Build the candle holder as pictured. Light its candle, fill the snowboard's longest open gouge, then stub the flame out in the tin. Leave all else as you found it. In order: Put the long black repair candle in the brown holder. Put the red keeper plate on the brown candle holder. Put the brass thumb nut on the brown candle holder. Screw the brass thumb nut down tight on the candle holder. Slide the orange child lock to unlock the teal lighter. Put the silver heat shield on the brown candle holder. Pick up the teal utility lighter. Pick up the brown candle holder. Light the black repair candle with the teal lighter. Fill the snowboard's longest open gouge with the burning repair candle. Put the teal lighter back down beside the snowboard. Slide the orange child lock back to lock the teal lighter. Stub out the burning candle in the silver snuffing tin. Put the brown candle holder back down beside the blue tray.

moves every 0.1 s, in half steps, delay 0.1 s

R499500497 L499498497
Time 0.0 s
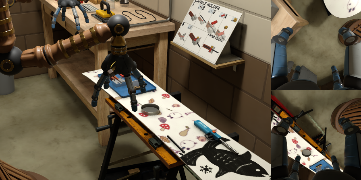C526 R490671583500600500447500585195t500390679i609500679m500609679r391500679e390631574 L409667815500600500553500415196t500610679i610500679m500390679r390500679e339611738

Li503500499r497500499
Li513500495r487500495
Li523500489r477500489
Li529500483r471500483
Li523500484r477500484
Li513500490r487500490
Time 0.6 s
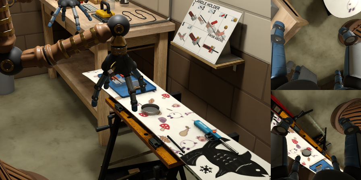C526 R490671583500600500447500585195t500390679i609500679m500609679r391500679e390631574 L409667815500600500553500415196t500610679i637500666m500390679r363500666e339611738

Li506500495r494500495
Li505500496r495500496
Li503500497r497500497
Ri503500499r497500499
Ri513500494r487500494
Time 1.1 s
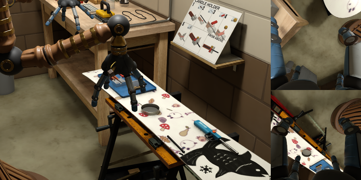C526 R490671583500600500447500585195t500390679i609500679m500609679r391500679e390631574 L409667815500600500553500415196t500610679i646500658m500390679r354500658e339611738

Ri523500489r477500489
Ri526500486r474500486
Ri522500486r478500486
Ri515500489r485500489
hold
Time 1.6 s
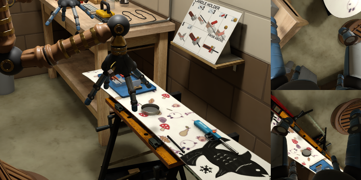C526 R490671583500600500447500585195t500390679i640500663m500609679r360500663e390631574 L409667815500600500553500415196t500610679i646500657m500390679r354500657e339611738

Ri504500496r496500496
Rt500501500 Lt500499500m500501500
R498504499500492500500t500506500m500494500 L498502499500508500500t500494500m500506500
R498512499500478500500t500511500m500489500 L498510499500522500500t500488500m500512500
R499522497500462500500t500511500m500489500 L499520497500538500500t500489500m500512500
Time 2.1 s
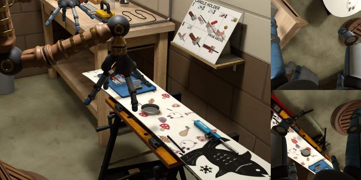C526 R490672583500600500443500582192t500394679i641500662m500606679r359500662e390631574 L409668815500600500549500413192t500606679i646500657m500394679r354500657e339611738

R499528497500450500500t500509500m500489500 L499528497500550500500t500491500m500511500
R498526499501454498500t500506500m500489500 L499526497501546498500t500494500m500511500
R498520499501466498500t500505500m500489500 L498518496501534498500t500495500m500511500
R499512497500480500500t500505500m500489500 L498510496500518500500t500495500m500511500
Rt500507500m500489500 L499502497500506500500t500493500m500511500
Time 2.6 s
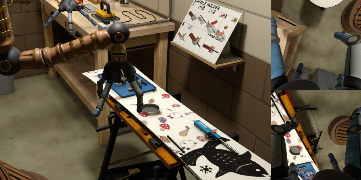C526 R490679583500600500417500555160t500408679i641500662m500588679r359500662e389631573 L409674815500600500513500401159t500592679i646500657m500413679r354500657e337611738

Rt500508500m500489500 Lt500492500m500511500
Rt500508500m500489500 Lt500492500m500512500
Rt500508500m500489500 Lt500492500m500512500
Rt500508500m500489500 Lt500492500m500512500
Rt500508500m500488500 Lt500492500m500512500
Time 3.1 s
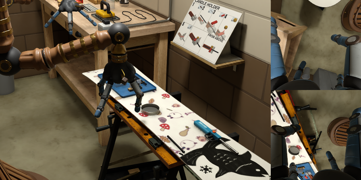C526 R490679583500600500416500555132t500420679i641500662m500571679r359500662e389631573 L409674815500600500512500401130t500580679i646500657m500430679r354500657e337611739

R498498496t500508500m500488500 L498496496t500492500m500512500
Rt500508500m500488500 Lt500492500m500512500
Rt500510500m500487500 L498496496t500489500m500512500
Rt500512500m500487500 Lt500488500m500513499
Rt500512500m500487500 Lt500488500m500513494
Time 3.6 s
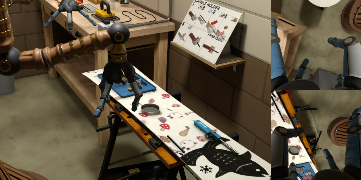C526 R490679582500600500416500555100t500434679i641500662m500553679r359500662e388631573 L409674814500600500512500401098t500565679i646500657m500448679r354500657e337611738

Rt500513500m500487500 Lt500487499m500512489
Rt500513500m500487500 Lt500487500m500511487
Rt500513499m500487499 Lt500487496m500511489
Rt500513499m500486499 Lt500488491m500511494
Rt500513500m500488500 Lt500489488m500511497 B501498501
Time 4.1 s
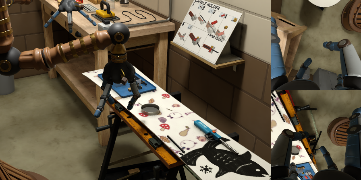C526 R490679582500600500416500555060t500454679i641500662m500534679r359500662e388631573 L409674814500600500512500401058t500545677i646500657m500467664r354500657e337611738

Rt500511500m500495500 Lt500488488m500511499 B506489503
Rt500511500m500496500 Lt500489493m500512500 B513477507
Rt500509500 Lt500492496m500505500 B520465511
Rt500506497i503500497m500488495r497500497 Lt500495499m500505500 B526456513
Rt500501500i505500496m500499500r495500496 Lt500496500m500503500 B529450515
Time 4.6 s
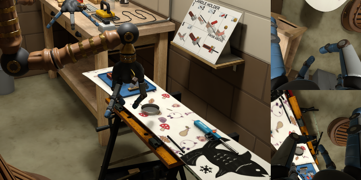C526 R501678580500600499415500552033t500472679i641500662m500524679r359500662e399631570 L415674810501600499515499401028t500528663i646500657m500481663r354500657e344611734

Rt500502500m500500499 Lt500496500 B530449516
Rt500511496i503500497m500487493r497500497 Lt500494500 B528451515
Rt500500501i503500497m500503501r497500497 Lt500494500 B525458513
Rt500500501m500500501 Lt500495500 B519467510
Rt500497503i505500496m500510505r495500496 Lt500495500 B513478507
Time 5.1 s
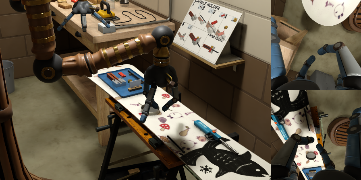C526 R531679575499600500412499548020t500477677i641500662m500517676r359500662e428631559 L431674800500600500520500402017t500520663i646500657m500484663r354500657e364611720

Lt500497498i498500502m500505497r502500502 B506490503
Lt500498500i500500501m500501500r500500501
Lt500499500m500499500
Lm500498501
Lt500499500
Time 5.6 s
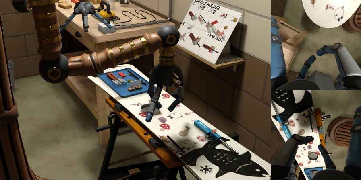C526 R534678575500600500412500547028t500476679i646500658m500524679r354500658e434631557 L433674799500600500521500402012t500516663i645500658m500485662r355500658e368611717

Li501500499r499500499
hold
Li502500498r498500498
hold
hold
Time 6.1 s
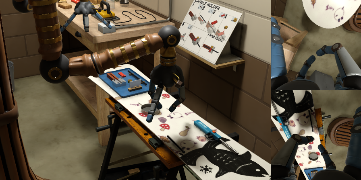C526 R535679575500600500412500547028t500476679i646500658m500524679r354500658e434631557 L434674799500600500521500402011t500516663i644500659m500485663r356500659e369611717

R498502499 L498502499
R500516497e506516502 L500514497e504512505
R500530497e506532502 L500528497e502530504
R501536498e506540502 L500534497e503538502
R501528498e505530503 L501526498e503528502
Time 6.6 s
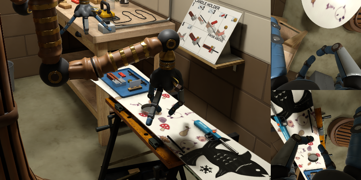C526 R534683575500600499412500547028t500476679i646500658m500524679r354500658e434634557 L433679799500600500521500402011t500516663i644500659m500485663r356500659e369614717

R500514497e503516502 L500512497e502512504
hold
hold
hold
R498500499
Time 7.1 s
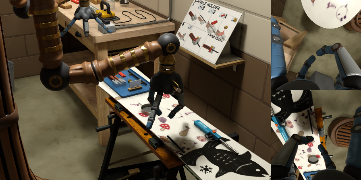C526 R534686575500600500412500547028t500476679i646500658m500524679r354500658e434638557 L433681799500600500521500402011t500516663i644500659m500485663r356500659e369618717

R499500502 L502498497
R494500515500504500500 L513500485500508500500
R489502536500508500500 L529504467500516500500
R484504560500512500500 L547508445500524500500
R480504579500516500500 L561508433500530500500
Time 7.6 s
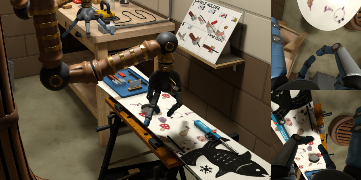C526 R533687581500600499414500551028t500476679i646500658m500524679r354500658e434638558 L438682794500600500513500401011t500516663i644500659m500485663r356500659e370619716

R476504591500518500500 L571510425500536500500
R474506597503520500500 L574512420500538500500
R473506599503520500500 L575512419500538500500e522504486
R473504599502520501500 L573512419500536500500e521502491
R473502599502520501500 L572510421500536500500e526500491
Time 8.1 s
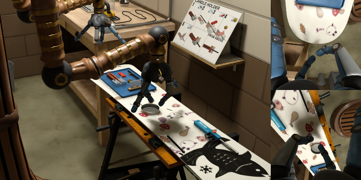C526 R527688607500600499425501566028t500476679i646500658m500524679r354500658e435638560 L458686774499600500479500402011t500516663i644500659m500485663r356500659e375622710

R474504597503518500500 L574510420498538499500e530498492
R474504597503518500500 L574512420500538497500e533494494
R473504599502520501500 L574512420500538497500e536492498
R473504599502520501500 L574510420498538499500
R474504597503518500500 L574510420500538500500
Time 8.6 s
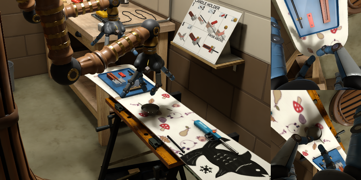C526 R520690635500600499439500579028t500476679i646500658m500524679r354500658e442637567 L478690752500600500445500416011t500516663i644500659m500485663r356500659e383622708

R476502591503518500500 L574510420501538498500
R478502582503516500500 L573512419500536497500
R484502560503512500500 L572510421500536497500
R489500539502508501500 L570512422498536499500e558474502
R493498520 L557520438498530499500
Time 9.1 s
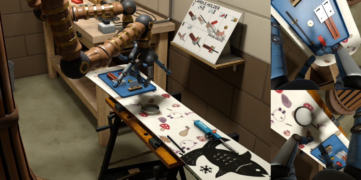C526 R514691657500600499451500587028t500476679i646500658m500524679r354500658e449635576 L499693731499600500420500441011t500516663i644500659m500485663r356500659e396618706

L538530458498520499500
R500500497501500498500 L517544476500510497500
L505552489500504497500
R497498498 L500548497
L497538500
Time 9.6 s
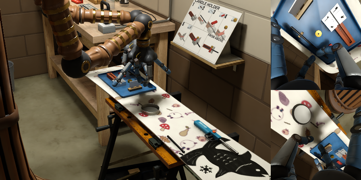C526 R514691658500600500452500588028t500476679i646500658m500524679r354500658e450635577 L506705722499600500412499452011t500516663i644500659m500485663r356500659e405615704

L497522500
hold
hold
hold
L495506497
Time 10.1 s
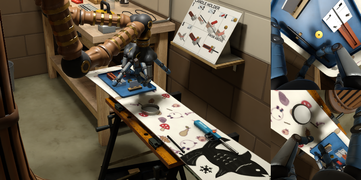C526 R514691658500600500452500588028t500476679i646500658m500524679r354500658e449635577 L506709723500600500412500452011t500516663i644500659m500485663r356500659e406615703

L495514494
L496518495503498500500
L497514498
L497508498500500500500
L498500499
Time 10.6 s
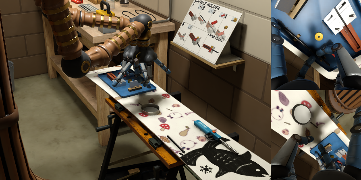C526 R514691658500600500452500588028t500476679i646500658m500524679r354500658e449635577 L506713722500600501413500451011t500516663i644500659m500485663r356500659e406616702

hold
Lt500497500i502500498m500502500r498500498
Lt500495500m500505500
Lt500495500
Lt500495500m500505500
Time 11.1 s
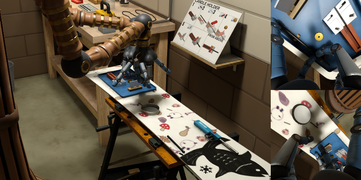C526 R514691658500600500452500588028t500476679i646500658m500524679r354500658e449635577 L506713722500600500413500452005t500512663i643500660m500487663r357500660e406615702

Lt500495500m500505500
Lt500500499m500501500
Lt500498498i501500499m500503497r499500499
Lt500498497i498500502m500504496r502500502
Lt500496498i496500504m500505497r504500504
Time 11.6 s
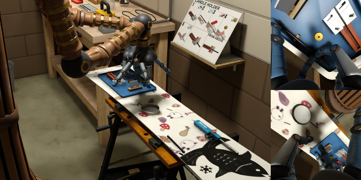C526 R514691658500600500452500588028t500476679i646500658m500524679r354500658e449635577 L506713722500600500413500452001t500510663i642500661m500490663r358500661e406615702

Li495500504r505500504
Li496500503r504500503
Lt500497497i496500503r504500503
Li496500503r504500503
Li496500503r504500503
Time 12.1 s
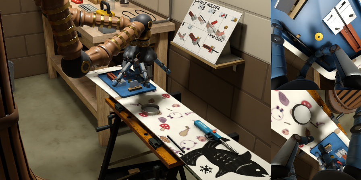C526 R514691658500600500452500588028t500476679i646500658m500524679r354500658e449635577 L506713722500600500413500452001t500510663i636500666m500490663r364500666e406615702

hold
L498492499
L498480499
L498464499
L498448499
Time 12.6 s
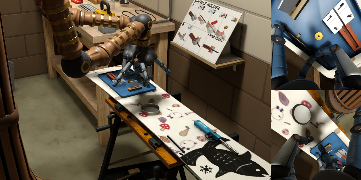C526 R514691658500600500452500588028t500476679i646500658m500524679r354500658e449635577 L506710722500600500412500452001t500510663i634500668m500490663r367500668e406616702

L487442493e482502512
L471446482e467512506
L449462468
L428482456
L417498448497500500500
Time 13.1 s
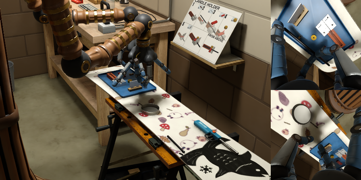C526 R514691658500600500452500588028t500476679i646500658m500524679r354500658e449635577 L498697717501600501413501452001t500510663i634500668m500490663r367500668e396620702

L415502447
L431512455
L458528472
L480538486
L493538495e500500503
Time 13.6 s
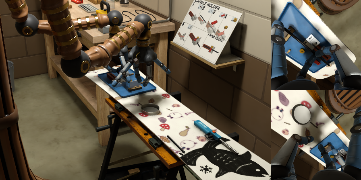C526 R514691658500600500452500588028t500476679i646500658m500524679r354500658e450635577 L481701707501600499413501452001t500510663i634500668m500490663r367500668e379632687

L497526498e501498508
hold
hold
L500498497
hold
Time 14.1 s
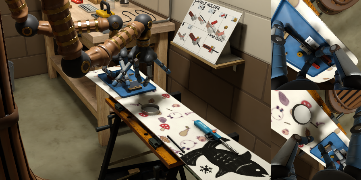C526 R514691658500600500452500588028t500476679i646500658m500524679r354500658e450635577 L481706707500600499413500452001t500510663i634500668m500490663r367500668e378632687

L500506500
L500516500
L500520497
L500516497
L498510499t500498499m500502499
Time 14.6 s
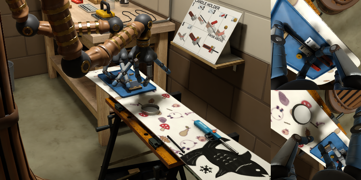C526 R514691658500600500452500588028t500476679i646500658m500524679r354500658e450635577 L481709707500600499413500452001t500510663i634500668m500490663r367500668e379632687

Lt500499500i499500500m500501500
Lt500501500i500499500m500499500
Lt500502500i501500500m500498500
Lt500503500i499500501m500497500
Lt500504500i499500501m500496500
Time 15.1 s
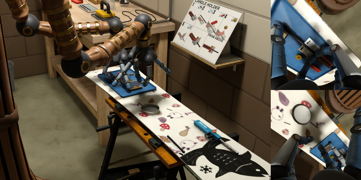C526 R514691658500600500452500588028t500476679i646500658m500524679r354500658e450635577 L481710707500600499413500452002t500511663i635500667m500489663r367500668e379632687

Lt500507500i504500497m500492500r495500496
Lt500507501i509500492r491500493
Lt500506501i509500493r490500492
Li509500492m500499501r492500493
L497496498i509500492m500501500r495500495
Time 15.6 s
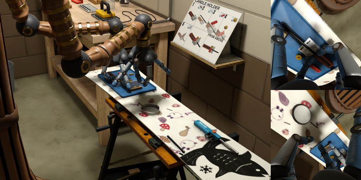C526 R514691658500600500452500588028t500476679i646500658m500524679r354500658e450635577 L481710707500600499413500452018t500519663i639500664m500482663r359500662e379632687

L494492498t500499500r496500497
L486492495503500500500t500498498i504500496m500502498r499500499
L477494491t500496498i499500500m500504497r505500505
L475502490t500499500i504500497m500501500r500500501
L486510495t500499500i503500497m500503499r503500502
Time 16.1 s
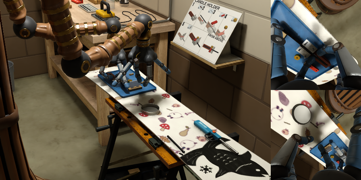C526 R514691658500600500452500588028t500476679i646500658m500524679r354500658e450635577 L478709706501600500412501452013t500517661i639500664m500485661r357500660e376633683

L497512498t500499499i501500499r503500503
Lt500500501i505500496m500498502r496500496
Li505500496r495500496
Li505500496m500495504r495500495
Li505500496m500494505r498500498
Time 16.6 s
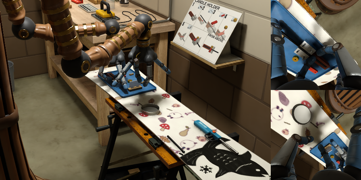C526 R514691658500600500452500588028t500476679i646500658m500524679r354500658e450635577 L477711706501600500413501452010t500517663i642500661m500487660r356500659e375634682

Lm500493505
Lm500493506
L498492499t500505500i503500497m500486506
L498474499m500484506
L500458503499500502500m500486504
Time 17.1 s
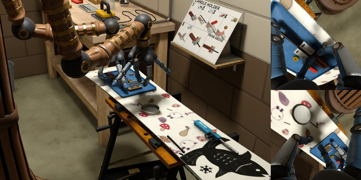C526 R514691658500600500452500588028t500476679i646500658m500524679r354500658e450635577 L477709705501600500413501452021t500520663i644500659m500479664r354500658e375634681

L503452510m500499499
L512464528496500502500m500505497
L526482556491500506500
L537494578488500506500m500504498e563448601
L542498589487498505500
